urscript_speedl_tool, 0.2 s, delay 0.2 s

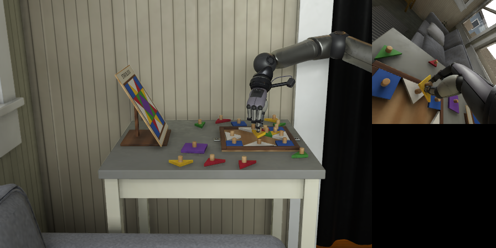R 209 338 1175, 0 100 -1, -43 -1 -90, 2, tips 13 29 105, 14 50 106, 5 38 53, -8 36 47. Base. Camera 406, -1 27 96, 100 2 0

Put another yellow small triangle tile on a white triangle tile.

speedl(in_tool([-0.072, -0.012, -0.003, 0.01, 0.00, 0.74]), a=5)
rq_move(255)
set_thumb([0.000, 0.000, 0.000])
set_index([0.000, 0.000, 0.000])
set_middle([0.000, 0.000, 0.000])
set_ring([0.000, 0.000, 0.000])
set_base([0.000, 0.000, 0.00])
